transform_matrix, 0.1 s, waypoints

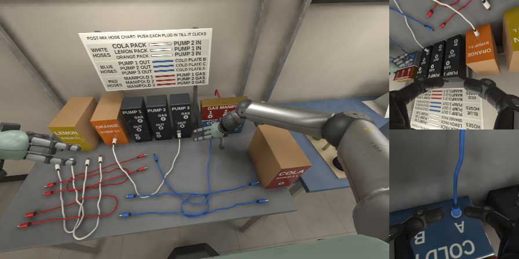R 658 -176 74, 40 18 -90, -1 98 20, 25, tips 0 -22 129, 23 103 129, 0 21 130, -23 103 129. L 493 386 332, 54 -39 -74, 58 81 0, 26, tips 0 23 129, 23 -103 129, 0 -21 130, -23 -103 129. Base. Camera 133 -9 738, 66 -9 -75, -13 -99 0
right matrix: -0.918 -0.008 0.397 0.658 0.072 0.980 0.185 -0.176 -0.390 0.198 -0.899 0.074; gripper: 0.025; thumb: 0.000 -0.022 0.129; index: 0.023 0.103 0.129; middle: 0.000 0.021 0.130; ring: -0.023 0.103 0.129
left matrix: -0.607 0.580 0.544 0.493 0.430 0.815 -0.389 0.386 -0.668 -0.002 -0.744 0.332; gripper: 0.026; thumb: 0.000 0.023 0.129; index: 0.023 -0.103 0.129; middle: 0.000 -0.021 0.130; ring: -0.023 -0.103 0.129
base: 0.000 0.000 0.000

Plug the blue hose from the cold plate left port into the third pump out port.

right matrix: -0.916 -0.009 0.400 0.640 0.072 0.980 0.185 -0.160 -0.394 0.199 -0.897 0.092; gripper: 0.026; middle: 0.000 0.020 0.130; ring: -0.023 0.102 0.130
left matrix: -0.606 0.580 0.544 0.493 0.430 0.815 -0.389 0.387 -0.669 -0.002 -0.743 0.332
